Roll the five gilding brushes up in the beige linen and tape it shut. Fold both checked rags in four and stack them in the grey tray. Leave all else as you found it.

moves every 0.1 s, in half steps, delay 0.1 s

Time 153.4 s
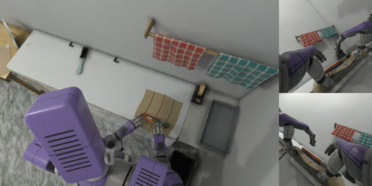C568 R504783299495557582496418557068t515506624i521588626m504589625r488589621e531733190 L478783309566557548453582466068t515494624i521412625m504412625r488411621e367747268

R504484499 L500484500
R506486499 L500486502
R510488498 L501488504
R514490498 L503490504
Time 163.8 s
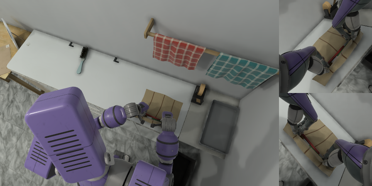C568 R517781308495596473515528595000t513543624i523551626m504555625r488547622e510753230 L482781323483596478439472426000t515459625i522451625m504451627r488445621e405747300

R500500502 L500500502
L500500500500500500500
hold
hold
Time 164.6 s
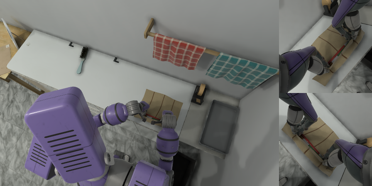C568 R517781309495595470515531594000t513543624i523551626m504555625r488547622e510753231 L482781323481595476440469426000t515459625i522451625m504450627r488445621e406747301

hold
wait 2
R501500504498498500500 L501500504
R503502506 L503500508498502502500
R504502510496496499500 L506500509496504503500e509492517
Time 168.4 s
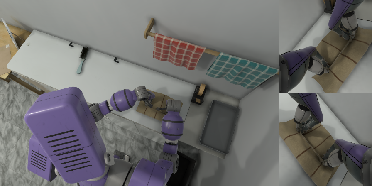C568 R524785326496592462508538592000t512543624i523551626m504555625r488547622e517747251 L491785341474592472437462433000t515459625i522451625m504450627r488445621e416736315

R503506504 L503506506502500500500
L500504502
R500502500
hold
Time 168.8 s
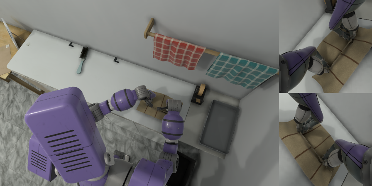C568 R525785327496593463508538592000t512543624i523551626m504555625r488547622e517747251 L491785342474593473437462432000t515459625i522451625m504450627r488445621e417736315

hold
hold
hold
hold
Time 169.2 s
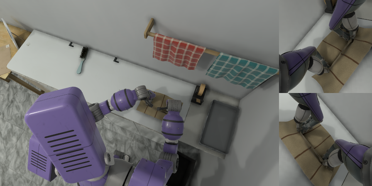C568 R525786327496593463508537592000t512543624i523551626m504555625r488547622e517747251 L491785342474593473437462432000t515459625i522451625m504450627r488445621e417736315

hold
hold
hold
hold
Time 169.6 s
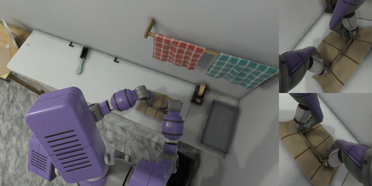C568 R525786327496593463508537592000t512543624i523551626m504555625r488547622e517747251 L491785342474593473437462432000t515459625i522451625m504450627r488445621e417736315

hold
hold
hold
hold
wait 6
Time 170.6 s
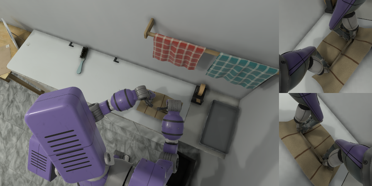C568 R525786327496593463508537592000t512543624i523551626m504555625r488547622e517747251 L491785342474593473437462432000t515459625i522451625m504450627r488445621e417736315

hold
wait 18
R500496502t504512495i498491496m501499499r500502500 L498500500t502485495i498506497m500505497r500499500
R500494502t503495500i499507501m500511501r498516503 L498498500t501502500i499491502m499490501r499488502
R500494502t502472501i500523502m500522501r498534502 L500496500t500525501i501470503m500470501r500478502
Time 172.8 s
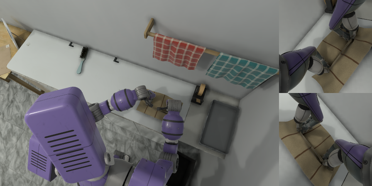C568 R525785327496593463508538592000t512543624i523551626m504555625r488547622e517747251 L491785342474593472437462432000t514459625i522451625m504450627r488445621e417736315

R502492500t503464501i500535501m500532500r499534500 L500492500t501537499i500461500m501465500r500468500
R502488500504502499500t501467500i499526500r501522498 L500488500502498498500m501476498
R500484498506504499500i498518498r502510498 L500484500505496495500t500517498i499483496m501486497r500487499
R497478496508508499500t500493499i499508498m500504500r501507499 L499480496507492495500r500496499
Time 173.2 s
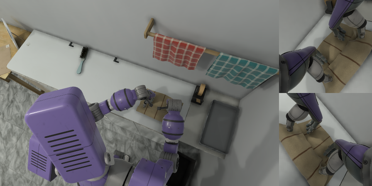C568 R525783327496593464509536593057t515511625i522582627m504585625r486583623e517747251 L491784342475593473437463432058t515490625i521417627m504417627r487414622e416736315

R497474496512510498500 L499476494509490492500
R499480494512510498500 L499480492508490490500m500498500r500499500
R499488492512510498500 L499488492508490490500
R497492494512510500500 L499494492508490490500
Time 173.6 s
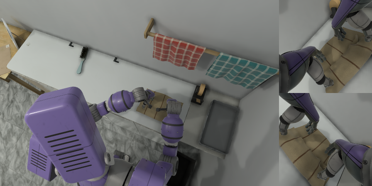C568 R524778326495596473516528595070t515504624i521590625m504589625r487590622e516749246 L491779341483596478440473425071t515496624i521410625m504411625r487410621e412738313

R499496494513510502500 L499496494508490490500
R499498492514510502500 L497498492508490490500
R496498490514510502500 L496498489508490488500
R496498489513508502500 L498498486506490489500
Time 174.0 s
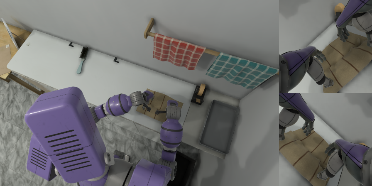C568 R524777325493598484524518596070t515504624i521590625m504589625r487590622e513751240 L491778340492598484445482419071t515496624i521410625m504410625r487410622e408741310

R496500487512510500500 L498498488506490489500
R496500487514510500500 L496500487508490490500
R496498487514510502500e495504460 L493500485508492490500
R495498485513510502500e503502459 L495498483508492488500
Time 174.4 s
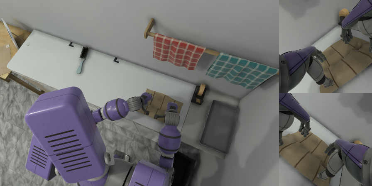C568 R523777323491599495531508595070t515504624i521590625m504589625r487590622e510753232 L491778337502599489450492414071t515496624i521410625m504410625r487410622e404744306

R493500483513510502500e499502458 L497500482508490488500
R493500483513508502500 L495500483508490490500
R493500483513508502500 L495500483508490488500
R496500487510508500500 L495500485507492491500e485506486
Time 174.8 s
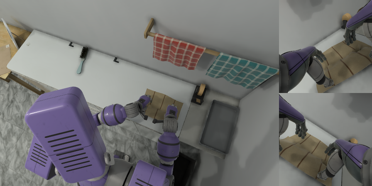C568 R522777320490599504536500593070t515504624i521590625m504589625r487590622e509753225 L490777334510599495455500411071t515496624i521410625m504410625r487410622e401746302

R496500490508506501500 L498500488503494493500
L499500496502498498500
hold
hold
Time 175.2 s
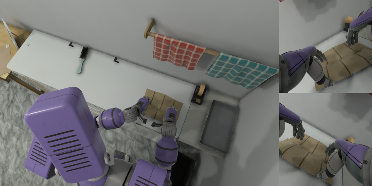C568 R521777318490599510540495591070t515504624i521590625m504589625r487590622e506753220 L490777332515599499459505409071t515496624i521410625m504410625r487410622e399748300

hold
R497502496504500499500t500504500i500497500m500497500r500498500 L499500496502500498500t500496500i500502500m500503500r500503500
R497504492506500497500t500505500i500498500m500499500r500496500 L499502492506500497500i500501500m500501500r500504500
R496506489510500496500t500510500i500495500m500498500 L496504489510500496500t500491500i500504500m500502500
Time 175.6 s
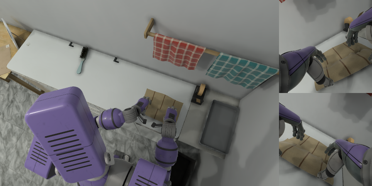C568 R521777317491599512540492591066t515507624i521588625m504588625r487588622e505753218 L490777331516599501459508409067t515493624i521411625m504412625r487412622e398748299

R494508487513500496500t500502500i500499500 L494506489511500496500t500499500i500500499
R493510485513502494500t500499500i500499500m500498500 L494508489513500494500t500494500i500503500m500503500
R494510487515502493500 L496508487515500493500t500502500
R494512491515500493500t500498500 L496510490517500493500
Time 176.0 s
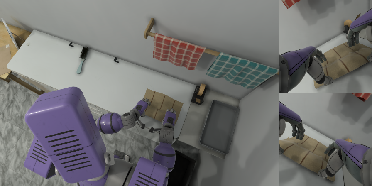C568 R519779315495597523540481590062t515509624i521586625m504586625r487586622e501753210 L488779329520597511460518410060t515489624i521414625m504414625r487413622e394749295

R497514492515500493500 L497514492515500493500
R497514494513500496500 L497514496511500494500
R497516496510500496500 L499516496509500494500
R500518498510500496500 L499516496510500496500
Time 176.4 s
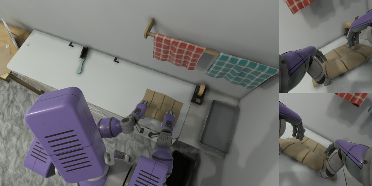C568 R519781314499595531539472587062t515509624i521586625m504586625r487586622e498752205 L488781328524595520461528412062t515491624i521415625m504415625r487413622e392750292

R500516500510500496500 L500516498510500496500
R503510504504500497500 L503512504504500497500
R504506510498500500500 L504508510498500500500
R506504513496500501500 L507502515496500501500
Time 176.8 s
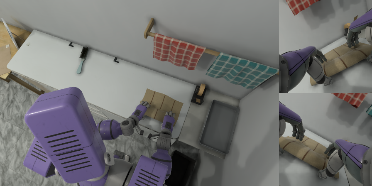C568 R519784315501594535539467586062t515509624i521586625m504586625r487586622e496751203 L488784328526594524461532414062t515491624i521415625m504415625r487413622e390751289

R506504513494500503500 L507500515496500503500
R506500511 L506500511496500503500
R503500508498500500500 L503500508
L501500504
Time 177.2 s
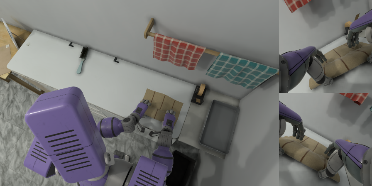C568 R520785317499595533539470587062t515509624i521586625m504586625r487586622e498752206 L490784331524595521461530413062t515491624i521415625m504415625r487413622e392750291

R500500502
hold
hold
hold
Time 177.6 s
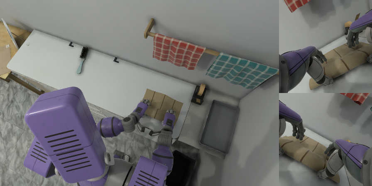C568 R521785318499595532539470587062t515509624i521586625m504586625r487586622e499752207 L490784331524595521461529413062t515491624i521415625m504415625r487413622e393750292

hold
hold
hold
R500500498t500505500i500495500m500495500r500496500 L500500500498500500500t500495500i500504500m500504500r500504500
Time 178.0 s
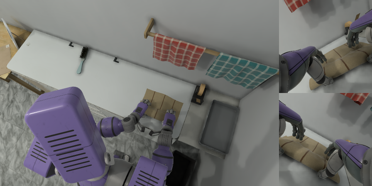C568 R521785318499595532539470587062t515509624i521586625m504586625r487586622e499752207 L490784331524595521461530413062t515491624i521415625m504415625r487413622e393750292

R497500496498500500500 L500500498t500494500i500505500m500505500r500505500
R497498494t500505500i500495500m500495500r500495500 L497500496i500505500m500505500r500505500
R497498494498500502500t500503500i500498500m500499500r500494500 L497502494498500500500t500497500i500502500m500501500r500506500
R497500492496500503500t500508500i500496500m500498500r500494499 L497502494496500501500t501492500i500504500m500502500r500506500
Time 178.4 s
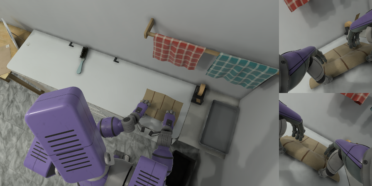C568 R520784316499595531539472587052t515514624i521580625m504581625r487580622e499752206 L489784330524595520461528412051t515486624i521420625m504420625r487420622e392750291

R497502494494498503500t500501500i500499500m500499500r500498499 L497502496494500503500t500499500i500502500m500501500r500503500
R500502498492498503500t500506500i500496500m500497500r500496500 L498502500493498505500t500502500i500501500r500498500e506496511
R500502502489500504500t500497500i500501500m500499500r500503500 L502502502489498504500i500499500
R501502504487500504500i500501500 L503504504489500504500t500502500
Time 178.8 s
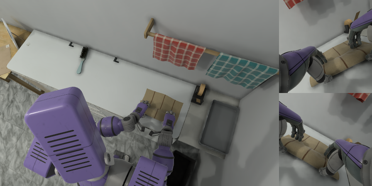C568 R520785316496597526539478589045t515518624i521577625m504578625r487576622e500752208 L489785330522597514461522411049t515485624i521422625m504421625r487421622e393750293

R501504506487500506500m500501500 L503504506489500506500i500499500
R503504506489500506500 L503504508487500506500
R503504506489500506500 L503504506487500506500
R503504506489500506500 L503504506489500506500
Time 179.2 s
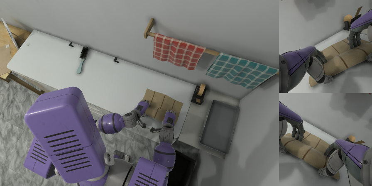C568 R520786316492598517540488591049t515515624i521579625m504579625r487580621e503753213 L490786331517598505460512409050t515486624i521421625m504421625r487420622e396749296

R503504506489500504500 L501504506489500504500
R503504504490500504500 L501502504490500504500
R500502502492500503500 L500502502492500503500
hold
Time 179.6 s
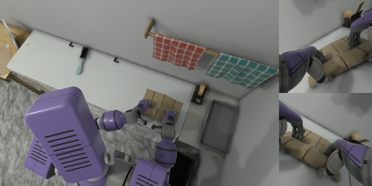C568 R520787317489599509540496591049t515515624i521579625m504579625r487580621e505753217 L490787331514599498460504408050t515486624i521421625m504421625r487420622e398748297

R500500502
hold
R500500500
hold
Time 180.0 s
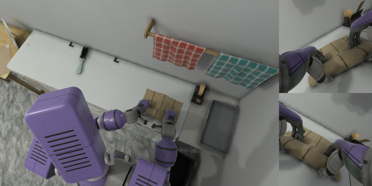C568 R520787317489599509540496591049t515515624i521579625m504579625r487580621e505753218 L490787331514599497460503408050t515486624i521421625m504421625r487420622e398748297

Rt500503500i500497500m500497500r500497500 Lt500497500i500503500m500503500r500503500
Rt500505500i500495500m500495500r500495500 Lt500495500i500505500m500505500r500505500
Rt500505500i500495500m500495500 Lt500495500i500505500r500505500
Rt500505500i500495500m500495500r500495500 Lt500496500i500505500m500505500r500505500
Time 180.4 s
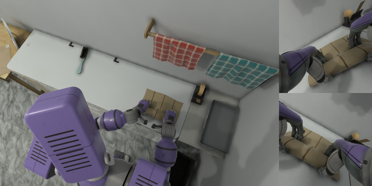C568 R520787317489599509540496591043t515518624i521576625m504576625r487576621e505753218 L490787331514599497460503408044t515483624i521424625m504424625r487424622e398748297

Rt500504500i500495500m500495500r500495500 Lt500496500i500505500m499505500r500505500
Rt500504500i500495500m500495500r500495500 Li500506500r500505500
Rt500505500i500494500m500494500r500495500 Lt500499500i500506500m500506500r500505500
Rt500501500i500494500m500494500r500495500 Lt500498499i500502499m500502499r500505500
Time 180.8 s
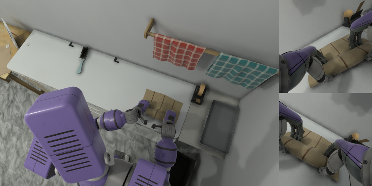C568 R520787317489599509540496591040t515517625i521573626m504571626r487570622e505753218 L490787331514599497460503408042t515484625i521428626m504427626r487430622e398748297

Ri500493499m500493499r500495500 Lt500492499i500505499m500503499r500504500
Ri500492499m500493499r500495500 Lt501487499i500506499m500503499
Rm500493499r500495500 Li500506499
Rt499504499m500493499r500494500
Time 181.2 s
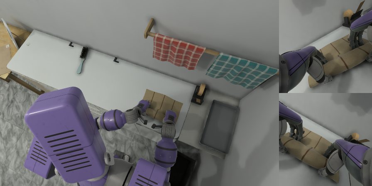C568 R520787317489599509540496591040t516513625i521569626m504567626r487565622e505753218 L490787331514599497460503408042t515484625i521428626m504427626r487434622e398748297

Rt499504499i500499499m500493499r500494500 Lt501488498m500504499
Rm500493499r500494500 Li500506499r500501500
Rt499504500i500501500m500493499r501493499
Rt500509499i500498500m501497498r501497499
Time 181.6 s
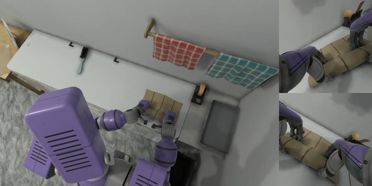C568 R520787317489599509540496591040t516510625i521567625m503563627r487561623e505753218 L490787331514599497460503409042t514484624i521428626m504427626r487434622e398748297

Rt500514499i499495500m501497498
Rt499515499i499495499
Ri500495499m500495498r500496499
Rt499514499r500497499
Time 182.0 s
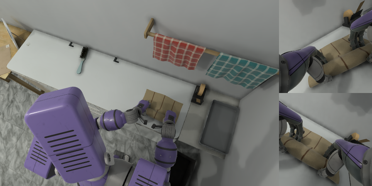C568 R520787317489599509540496591039t516511625i521566625m504564626r487561622e505753218 L490787331514599498460503409042t514484624i521429626m504427626r487435622e398748297

Rt499513499i500495499
Rt499511499i500496499
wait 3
R500500498496500501500t499512499 L500500498496500501500
R497500494494500503500 L499500494494500503500
R496498490492500503500 L496500490492500503500
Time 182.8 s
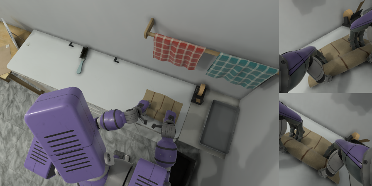C568 R520787316488599507540499591039t516511625i521566625m504564626r487561622e505753218 L489787331513599495460501409042t514484624i522429626m504426626r487434622e398748298

R496498489489500504500 L496498487489500504500
R494496489487500506500 L493498485487500506500
R494496489485500507500 L494498487485500507500
R496496490485500507500 L496498489485500507500
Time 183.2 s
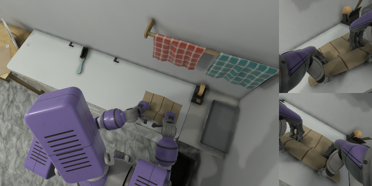C568 R519786314484599498540509591038t516511625i521566625m504564626r487561622e506753220 L488786327509599486460491409041t514483624i522429626m504426626r487435622e399748298

R496498490483500507500 L496498489483500507500
R497498494483500507500i500497500m500496499 L496498490481500509500
R497498496483500507500 L497498494481500509500e515494516
R499498496481502509500t500510499 L497496494481500507500
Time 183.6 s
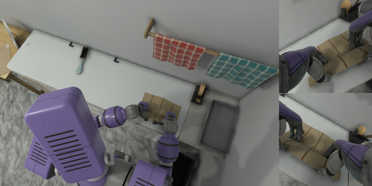C568 R518785311479597485539523589033t515515624i521564625m504562626r487560622e509753226 L487785325504596473460477411038t515481624i521429626m504427626r487435622e402747300

R499498496481500509500i500497499m500495499 L497496494481500509500i499506499
R499496496481500507500t500510499 L497498496483500509500t501493499i499504499
R499498496481500507500t500510499i499497499m501494499 L499498496483500507500i500504499
R498498498481500509500t500505500 L499496496481500507500t500495500i500503500m500503500r500501500e514486522
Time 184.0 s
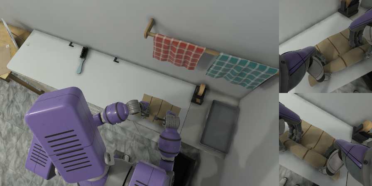C568 R517784310473592473538536585023t515522624i521561624m504559625r487559622e510753231 L486784323498593462462464415029t516476623i521433625m504430625r487435622e405746302

R498496500481500509500t500502500i500499500m500497500 L500494498481500509500t500495500i500503500m500503500r500502500e512480534
R500496502481500507500i500498501 L500496502481500509500i500503500
R500496502483500507500t500502500m500498500e522488531 L500496502481500507500t500494499i500504499m500503499r500504500e515482526
R501496504483500507500t500503500i500497500m500497500e531484527 L501494504483500507500i500504499m500503500r500504499e512476532
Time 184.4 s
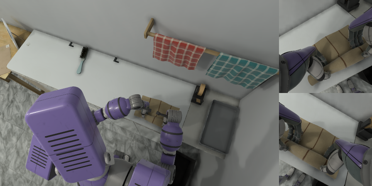C568 R517784310467586460535550579018t515525624i521559625m504556625r487558622e512752238 L486783322493586449465450421024t516473624i521436625m504433625r487435622e408743307

R503498504483500507500i500499500m500498500r500498500 L501496504483500509500t500495499i500504499m500503500r500504500e512476532
R502498502489500506500t500505500i500496500m500495500r500495500 L502498502489500506500
Rm500495500 L500498502496500501500t500498500i500502500m500502500r500502500
Rt499505501i500496500m500495500r500495500 Lt500498500i500502500m500502500r500502500
